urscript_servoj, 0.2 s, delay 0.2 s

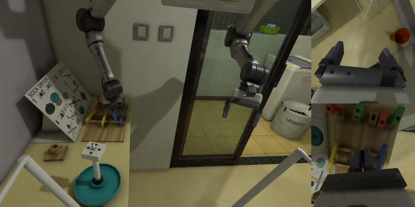R joints -24 48 -48 91 24 -69 14, -4 -397 92, -42 -27 -87, -55 84 0, 10. L joints -46 -6 0 131 7 -56 146, 196 198 274, 48 -12 -87, -42 -90 -11, 94. Torso joints 758. Base. Camera 777 -31 645, -84 -13 -53, -20 98 8
servoj([-0.4140, 0.8304, -0.8459, 1.5854, 0.4109, -1.2016, 0.2393]) # right
rq_move(227) # right
servoj([-0.8102, -0.0973, 0.0052, 2.2881, 0.1174, -0.9817, 2.5498]) # left
rq_move(0) # left
set_torso([0.758])
set_base([0.000, 0.000, 0.0000])

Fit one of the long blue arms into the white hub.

servoj([-0.3028, 0.8770, -0.8837, 1.8161, 0.3702, -1.4248, 0.1359]) # right
rq_move(254) # right
set_base([0.000, 0.000, 0.0003])
